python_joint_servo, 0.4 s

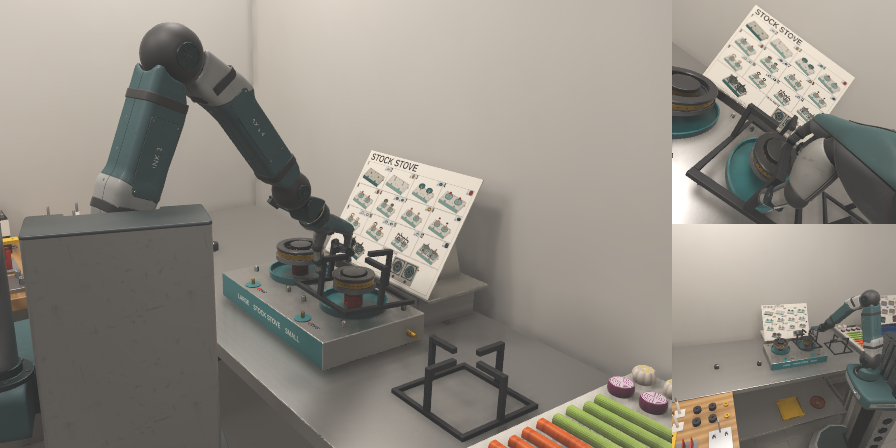R joints 64 13 129 -7 13, 297 -444 191, 18 -6 -98, 25 -96 11, 42, tips 14 7 124, 16 85 126, 6 45 63. Torso joints 684. Base. Camera -1014 14 695, 90 -32 -29, -33 -94 1
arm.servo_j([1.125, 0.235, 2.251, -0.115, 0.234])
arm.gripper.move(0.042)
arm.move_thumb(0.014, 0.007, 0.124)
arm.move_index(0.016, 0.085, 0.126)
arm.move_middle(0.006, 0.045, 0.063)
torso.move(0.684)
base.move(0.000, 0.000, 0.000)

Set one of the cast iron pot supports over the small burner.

arm.servo_j([1.126, 0.250, 2.271, -0.169, 0.232])
arm.gripper.move(0.027)
arm.move_thumb(0.018, 0.044, 0.117)
arm.move_index(0.019, 0.050, 0.118)
